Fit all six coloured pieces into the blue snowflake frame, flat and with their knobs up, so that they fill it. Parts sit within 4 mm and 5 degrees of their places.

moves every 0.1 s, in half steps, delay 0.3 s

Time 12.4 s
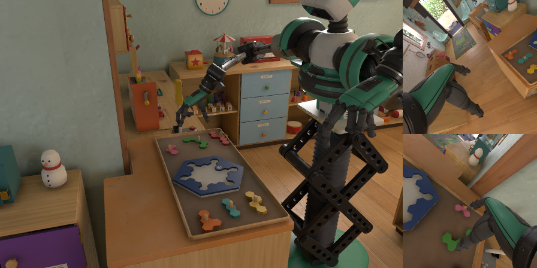C525 R489644579500600500405500468096t515488623i523606624m506606625r489540574l479538575e553590663 L578582416501600500596499529096t515512623i524395624m506394625r490460566l479461560e648600440

R509504508500506500500t500509501i500488501m500491500r500500499 L493508505500496500500t500491501i500512501m500509500
R518508513500514500500t500512501i501486501m500488500 L484516509500488500500t500488501i500514500m500512500e514498502
R534512526500526500500t500512500i501488500m500488500 L468530519500478500500t500488500i500511500m500512500e522496504
R552514542500538500500t500511500i500489500m500488500 L452546528500468500500t500489500i500512500m500512500e515500505
R569514557500550500500t500512500i500489500m500488500 L435562537500458502500t500487500i500513500m500512500e508498501
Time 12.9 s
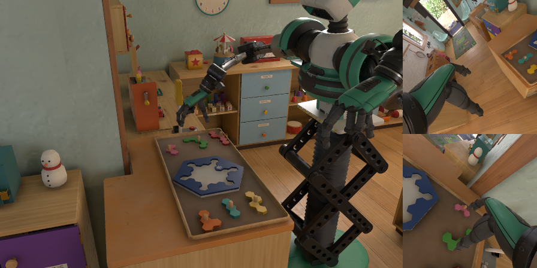C525 R490644580500600500405500470094t515492624i523598625m506603625r490540566l478539560e553590663 L577583416501600500595499530094t515508624i524402626m506398625r490460566l479461560e648600440

R580516565500560500500t500514500i500489500m500488500 L423574545502450502500t500486500i500512500m500512500
R583524568500564498500t500512500i500488500m500488500 L414580550502446502500t500488500i500512500m500512500
R576532562500560498500t500510500i500489500m500488500 L416576548500448502500t500490500i500507500m501512500
R550530541502542498500t500509500i500494500m500489500 L439558536500460502500t500491500i500505500m501511500
R525522521502524498500t500504500i500496500m500495500 L461538524500474500500t500498500i500503500m500505500
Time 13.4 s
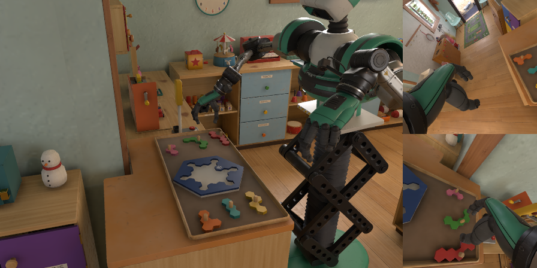C525 R506648594499600499401499514050t515514624i524577626m506581625r490540566l478539559e562586671 L561599425501600500578499563049t515486624i524424625m506420625r490460566l479461560e650595438

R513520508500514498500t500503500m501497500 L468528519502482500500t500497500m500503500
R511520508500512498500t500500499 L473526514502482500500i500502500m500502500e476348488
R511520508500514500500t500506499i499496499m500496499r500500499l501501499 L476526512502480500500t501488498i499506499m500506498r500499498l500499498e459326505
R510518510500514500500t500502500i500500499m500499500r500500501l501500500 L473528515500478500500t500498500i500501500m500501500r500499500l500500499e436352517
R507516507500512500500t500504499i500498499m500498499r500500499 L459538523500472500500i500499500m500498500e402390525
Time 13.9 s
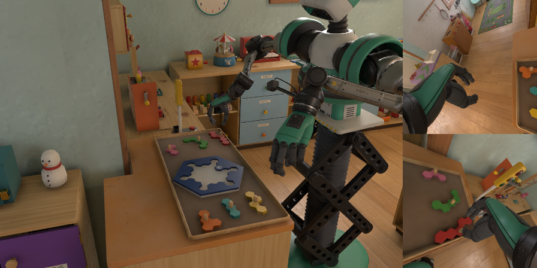C525 R516655602500600500409500542030t515523624i524568626m506569625r490540566l478539559e564588672 L547612433501600500557499582031t515477624i524432625m506432625r490460566l479461560e643566432

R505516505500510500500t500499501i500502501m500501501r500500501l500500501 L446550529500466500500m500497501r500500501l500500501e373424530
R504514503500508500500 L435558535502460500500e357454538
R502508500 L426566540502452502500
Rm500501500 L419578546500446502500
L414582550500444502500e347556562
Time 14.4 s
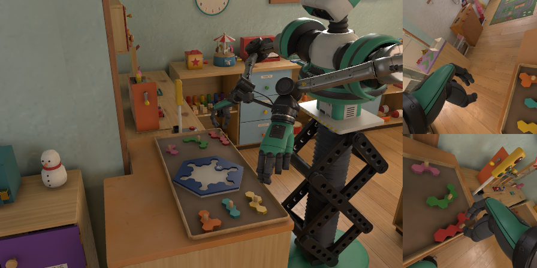C525 R518659604499600500414500551024t515527624i524566625m507566625r490540566l479539559e564590671 L539620437501600499537500593026t515474624i524433625m507432625r490459566l479461559e623540436

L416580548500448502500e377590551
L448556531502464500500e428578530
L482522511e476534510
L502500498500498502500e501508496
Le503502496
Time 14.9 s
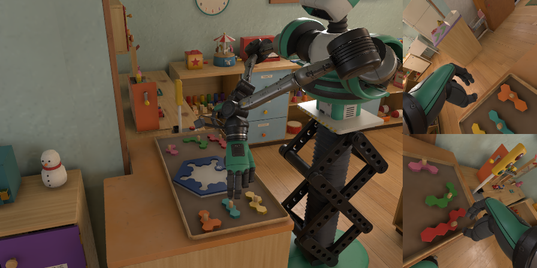C525 R518660604499600500415500552028t515525625i523568626m506568626r490540566l479539560e563591670 L515642450501600500488500599027t515475625i524432625m506432625r490460566l478461560e581552452

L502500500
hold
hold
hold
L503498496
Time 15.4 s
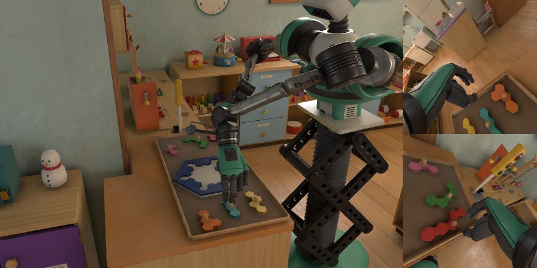C525 R519660604499600500415500552028t515525625i523568626m506568626r490540566l479539560e564591670 L515643450500600500484500599027t515475625i524432625m506432625r490460566l478461560e581553452

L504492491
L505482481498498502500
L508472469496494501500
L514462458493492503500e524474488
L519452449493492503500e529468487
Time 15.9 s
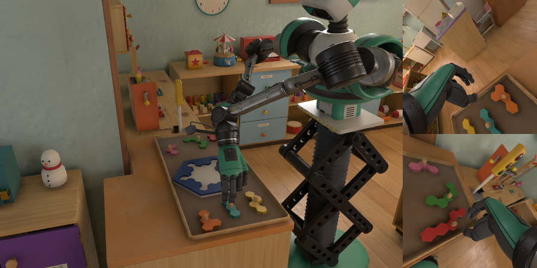C525 R519660604499600500415500552028t515525625i523568626m506568626r490540566l479539560e563591670 L515642449500600500485500599027t515475625i524432625m506432625r490460566l478461560e582552451

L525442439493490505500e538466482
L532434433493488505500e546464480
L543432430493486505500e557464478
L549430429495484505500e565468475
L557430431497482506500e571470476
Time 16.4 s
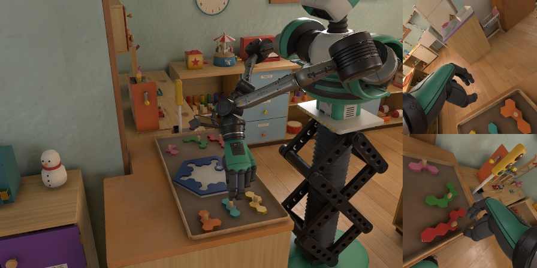C525 R518660604499600500415500552028t515525625i523568626m506568626r490540566l479539560e563591670 L519632438497600495478504597027t515475625i524432625m506432625r490460566l478461560e588546448

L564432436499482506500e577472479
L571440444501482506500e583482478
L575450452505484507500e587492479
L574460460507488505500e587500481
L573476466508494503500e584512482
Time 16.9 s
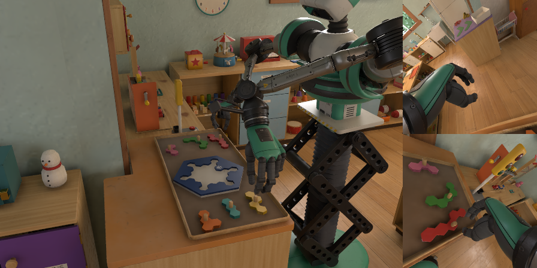C525 R518660604499600500415500552028t515525625i523568626m506568626r490540566l479539560e563591670 L532613420492599491464506593027t515475625i524432625m506432625r490460566l478461560e607537441

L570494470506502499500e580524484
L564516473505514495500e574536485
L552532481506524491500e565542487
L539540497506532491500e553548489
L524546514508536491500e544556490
